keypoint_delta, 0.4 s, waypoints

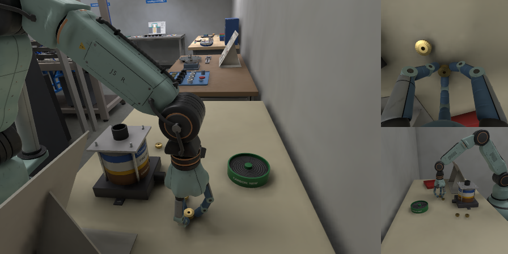R -23 416 351, -1 100 0, 61 1 -79, 24, tips 0 -20 146, 17 10 146, -17 11 146. Base. Camera 431, -2 47 88, 100 5 0

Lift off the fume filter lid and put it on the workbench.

R500498500493500509507500491t500495500i505503500m495502500 B500500500
